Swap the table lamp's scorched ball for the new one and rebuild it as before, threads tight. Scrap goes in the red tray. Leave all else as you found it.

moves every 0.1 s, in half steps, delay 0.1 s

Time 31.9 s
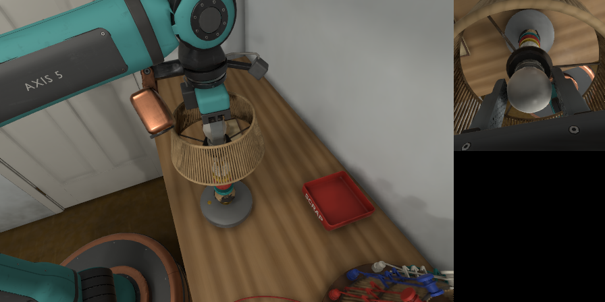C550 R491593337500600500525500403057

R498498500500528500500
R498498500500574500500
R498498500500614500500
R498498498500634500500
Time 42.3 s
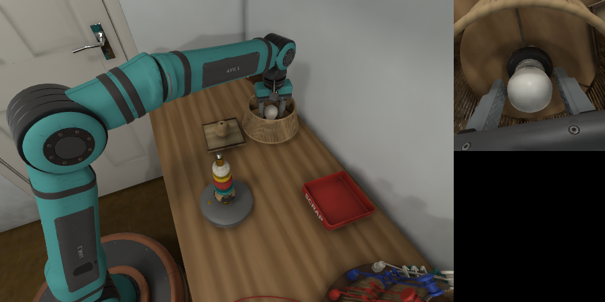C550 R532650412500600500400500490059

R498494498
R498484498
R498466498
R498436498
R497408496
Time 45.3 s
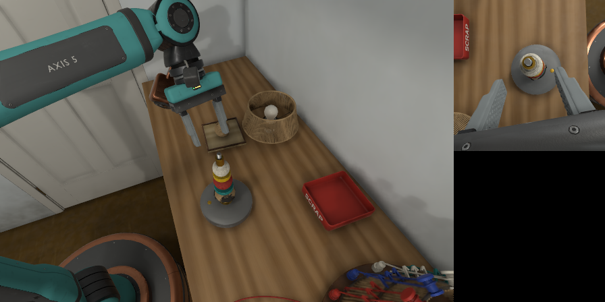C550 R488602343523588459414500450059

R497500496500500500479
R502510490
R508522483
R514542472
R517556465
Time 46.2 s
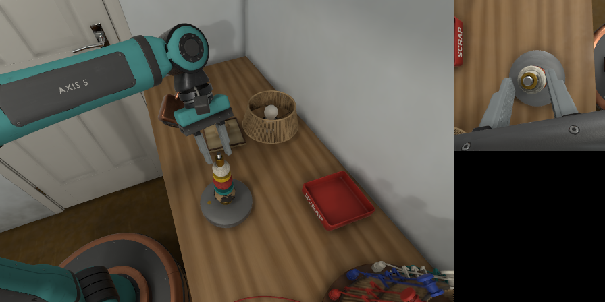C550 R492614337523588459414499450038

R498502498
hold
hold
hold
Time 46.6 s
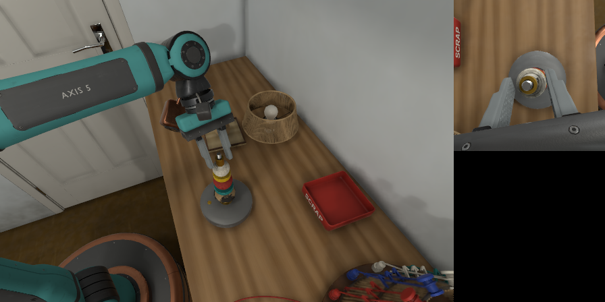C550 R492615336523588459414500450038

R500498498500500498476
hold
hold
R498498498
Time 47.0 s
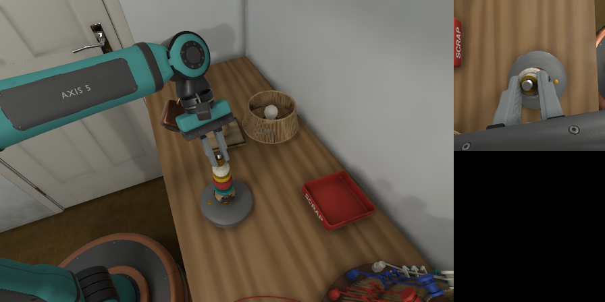C550 R492615336524588459414500449019

R498490498
R498476498
R498450498
R498418498
R497404492
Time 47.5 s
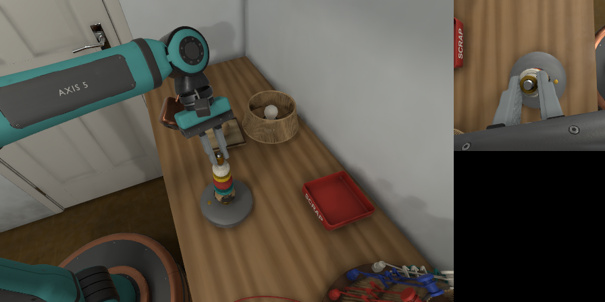C550 R492608336524588459414500449019

R493410483
R489442463
R478484436
R474530419
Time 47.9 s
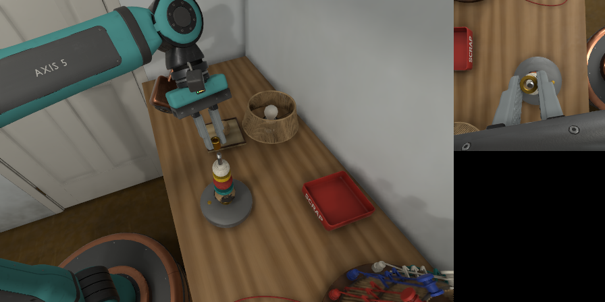C550 R491597333524588459414500449019

R473568413
R474594419
R477610429
R478616434
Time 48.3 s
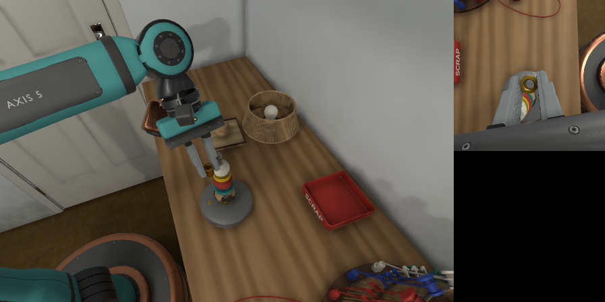C550 R486611317524588459414500450019

R477618439
R477618439
R477618441
R482620446
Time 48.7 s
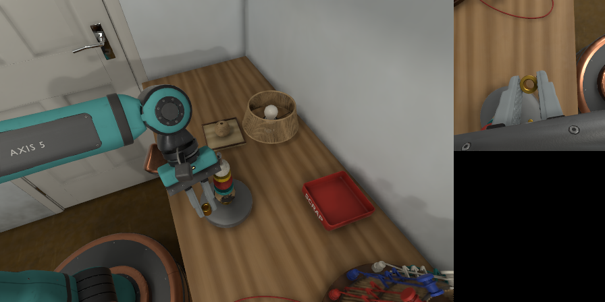C550 R484630308524588459414500449019

R483622456
R487620470
R491614483
R495594493
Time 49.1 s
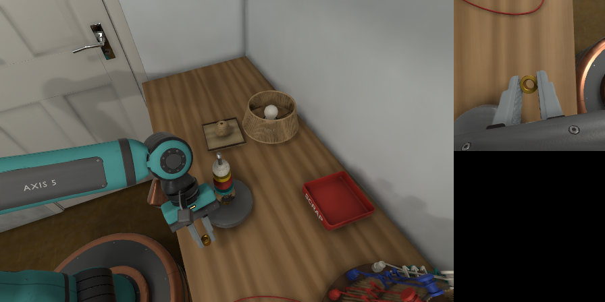C550 R481651301524588459414500450019

R498568498
R498542500
R498528500
R498518500
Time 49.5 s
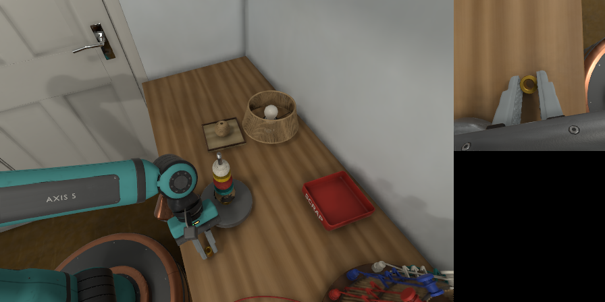C550 R481663300524588459414500450019

R498510500
hold
hold
R498500500502500500540
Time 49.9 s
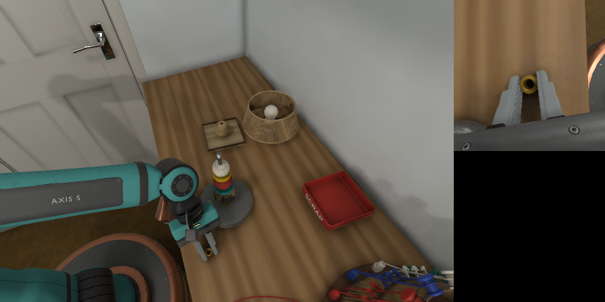C550 R481665300524588459414500449019

R498500500502500500540
R498498500500500500531
hold
R500496498
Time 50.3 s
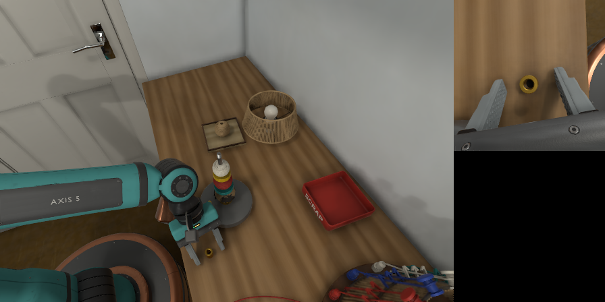C550 R481665300524588460414500449060

R500486498
R500468500
R500438502
R503412506
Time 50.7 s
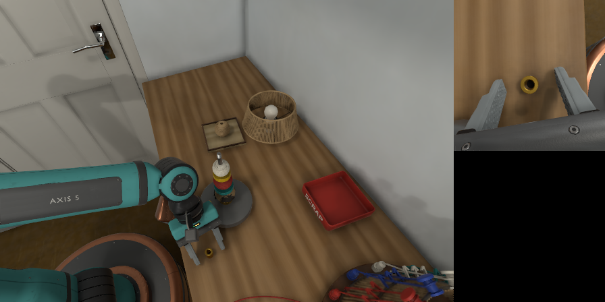C550 R481662300524588459414500449060

R510392515
R520382525
R530380536
R537382545
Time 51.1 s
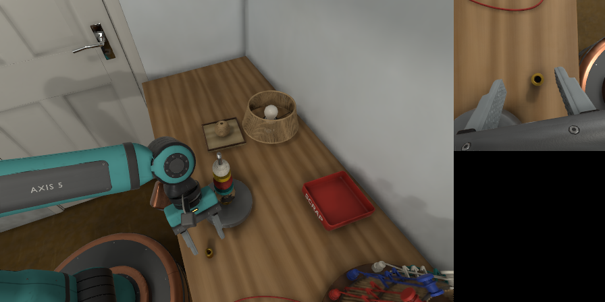C550 R484641304524588460414500449060

R540386551
R540388555
R534394564
R526400577
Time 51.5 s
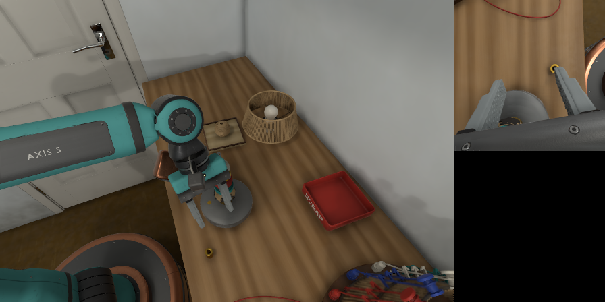C550 R490625312524588460414500449060

R512418593
R500436607
R486462611
R477482606
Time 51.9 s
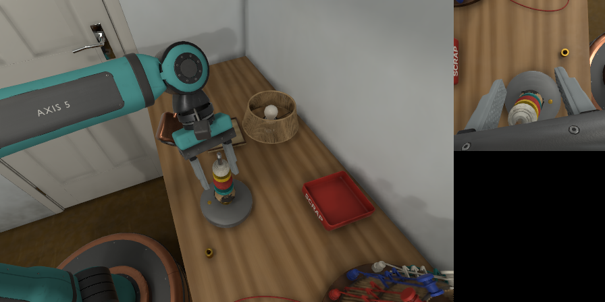C550 R492611330524588459414500450060

R474496585
R478502560
R487502532
hold
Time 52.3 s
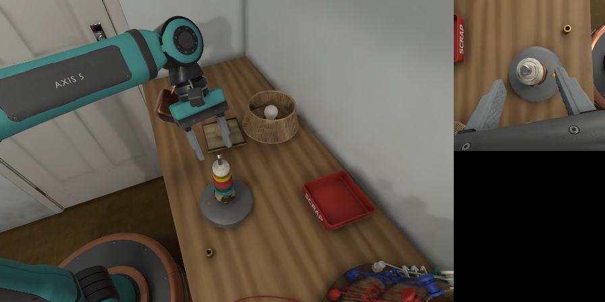C550 R489610342524588459414500450060

hold
hold
R502510490
R508522483
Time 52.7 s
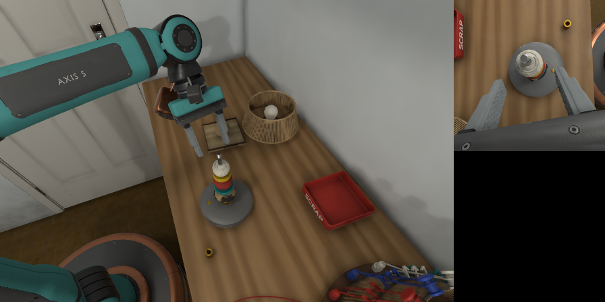C550 R488610343524588459414500449060

R514544472
R517558465
R513560468
R509548478
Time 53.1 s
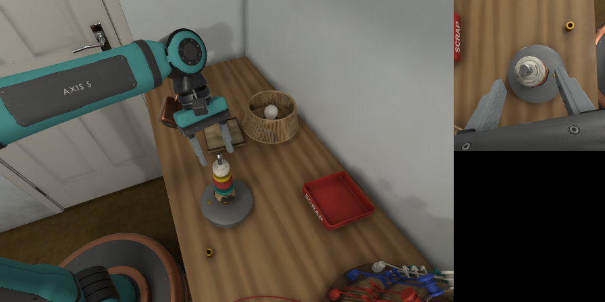C550 R491618338524588459414500450060

R504528489
R501512494
hold
hold
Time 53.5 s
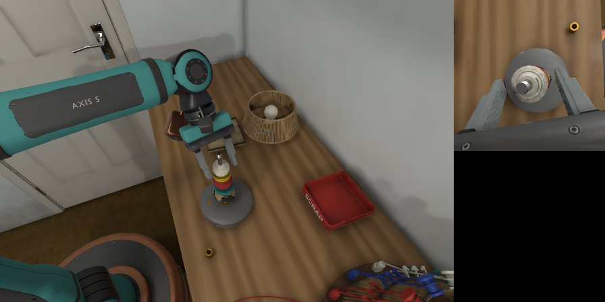C550 R492624336524588459414500450060

hold
R498498500502500500476
hold
hold
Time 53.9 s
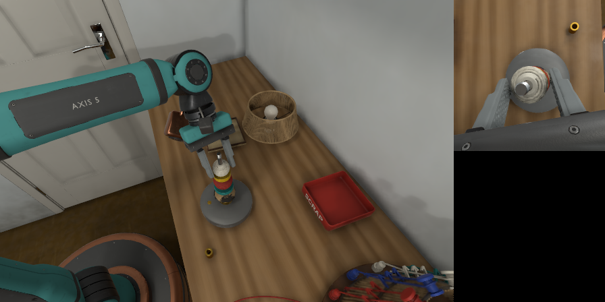C550 R492624336524588460414500450041

hold
R498490498
R498476498
R498448498
R498416498
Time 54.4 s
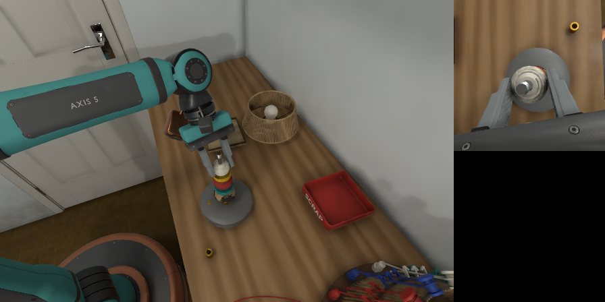C550 R492620336524588460414501449041

R498392498
R498376498
R498388488
R498416470
